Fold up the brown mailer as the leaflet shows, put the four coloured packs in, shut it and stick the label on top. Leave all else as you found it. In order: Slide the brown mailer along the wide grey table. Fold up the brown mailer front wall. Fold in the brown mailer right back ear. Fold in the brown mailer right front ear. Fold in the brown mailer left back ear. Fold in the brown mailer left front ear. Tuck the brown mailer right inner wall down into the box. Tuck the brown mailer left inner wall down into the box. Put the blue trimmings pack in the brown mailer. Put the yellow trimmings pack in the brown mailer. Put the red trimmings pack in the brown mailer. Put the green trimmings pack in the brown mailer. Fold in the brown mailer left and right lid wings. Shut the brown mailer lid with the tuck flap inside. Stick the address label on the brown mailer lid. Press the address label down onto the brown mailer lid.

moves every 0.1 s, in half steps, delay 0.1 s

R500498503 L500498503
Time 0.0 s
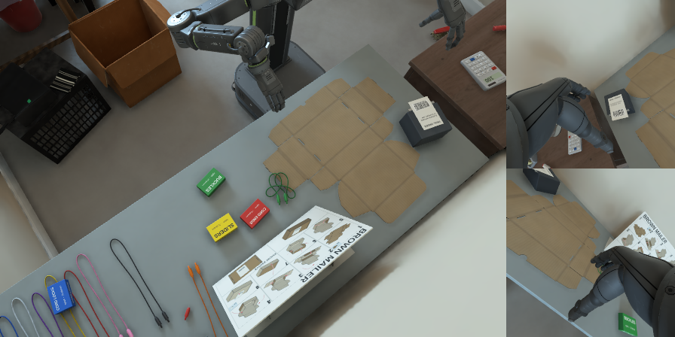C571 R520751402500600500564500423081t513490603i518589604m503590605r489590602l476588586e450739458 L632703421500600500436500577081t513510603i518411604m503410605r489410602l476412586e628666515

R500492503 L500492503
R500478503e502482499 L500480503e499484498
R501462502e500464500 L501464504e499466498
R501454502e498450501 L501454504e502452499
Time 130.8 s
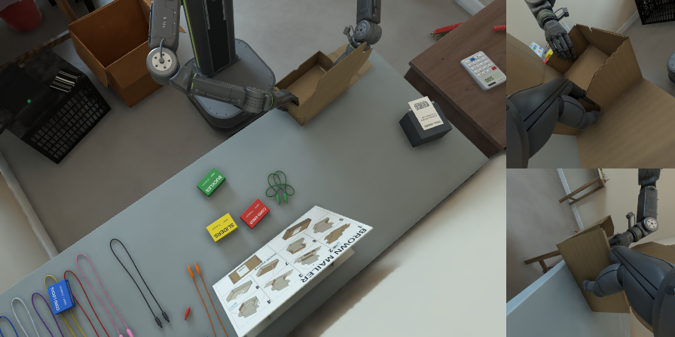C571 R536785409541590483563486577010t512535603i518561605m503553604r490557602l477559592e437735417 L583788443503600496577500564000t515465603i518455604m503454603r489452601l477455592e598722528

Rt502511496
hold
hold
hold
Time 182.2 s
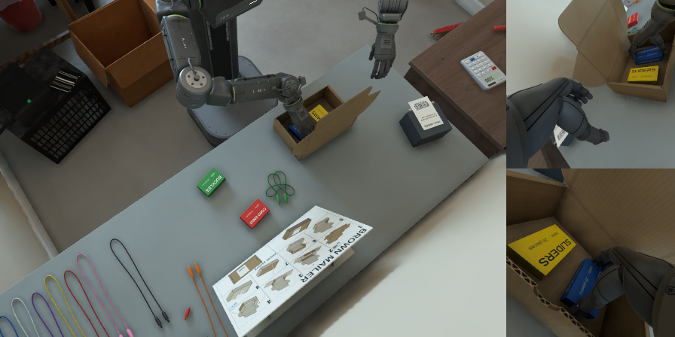C571 R550785389503600496566495425081t512494604i517588604m503587605r489587603l477580590e462720390 L604749427500600494501506600062t513498604i518424605m503423605r489423602l478425592e606707528

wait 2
Rt500508501i500495501m500498500r500498501
Rt501500500i500499500m500500501r500500501l500501500
Rt500499500i500501500m500501500r500501500
Rt500499500i500502500m500502500r500502499l500502499
Rt500499500i500502500m500502499r500502499l500502499
Rt500499500i500502500m500503499r500503499l500503499
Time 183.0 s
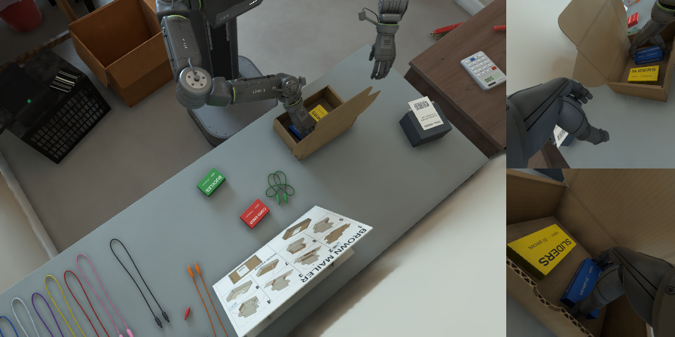C571 R550786389503600496566495425081t512491604i517590604m503589605r489589603l477581589e462720390 L604749427500600494501506600062t513498604i518424605m503423605r489423602l478425592e606707527

Rt500498499i500502499r500502499l500503499
Rm500501500r500500499
Rt500495498i500506497m500503499r500503498l500504498
Rl500507495
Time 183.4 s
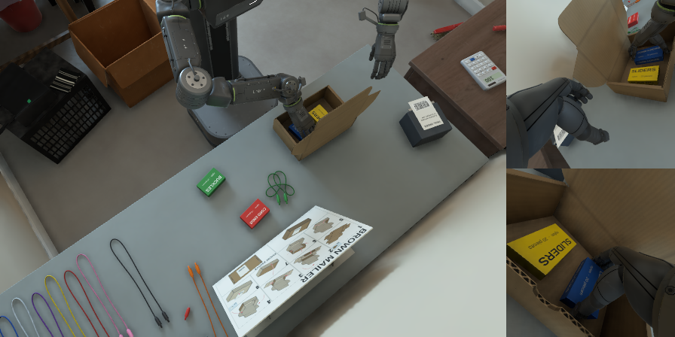C571 R550786389503600496566495425081t512488603i517591603m503592604r489591601l477585587e462720390 L604749427500600494501506600062t513498604i518424605m503423605r489423602l478425592e606707528

Ri500505497
Rt500499499i500502498l499505496
Ri500501499
hold
Rl500502499
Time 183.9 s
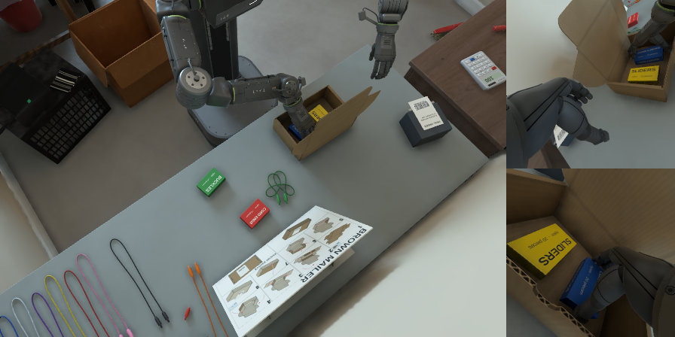C571 R550786389503600496566495425081t512485601i517592603m503594603r489594600l477590585e462720390 L604749427500600494501506600062t513498604i518424605m503423605r489423602l478425592e606707528

hold
R497476500
R497432500l499502498
R497392500e487444497
R493372498l500501499e480430498
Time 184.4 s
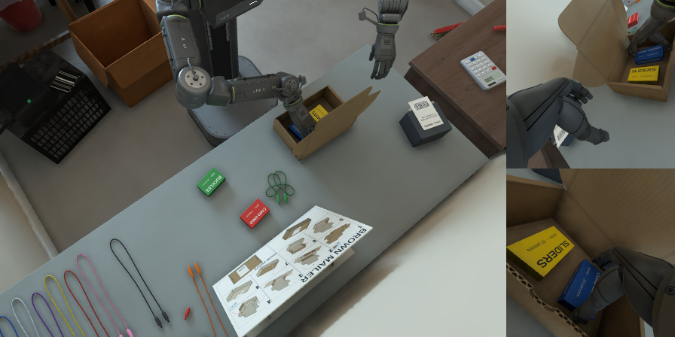C571 R550780388503600496566495425081t512485601i517591603m503594603r489594600l477591584e461716389 L604749427500600494501506600062t513498604i518424605m503423605r489423602l478425592e606707528

R480382488500494500500e465434498
R458410467500480500500
R436444446500468500500l499502499
R418468430500458500500
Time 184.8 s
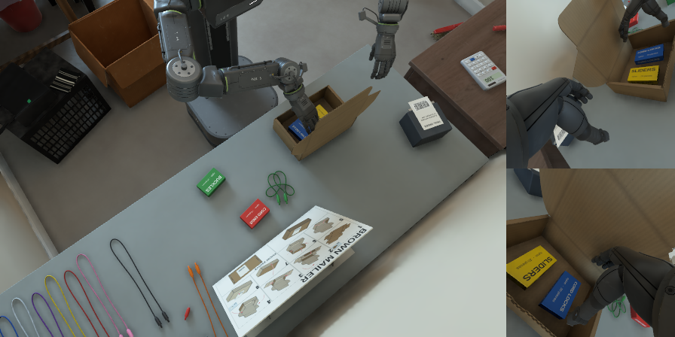C571 R547763386503600496569495428081t512485601i517591603m503594603r489594600l477590584e455708389 L604749427500600494501506600062t513498604i518424605m503423605r489423602l478425592e606707528

R410484423500456500500
R405490420500454500500l500502499e391508505
R405492420500454500500e401508511
R405492420500452500500e418510512
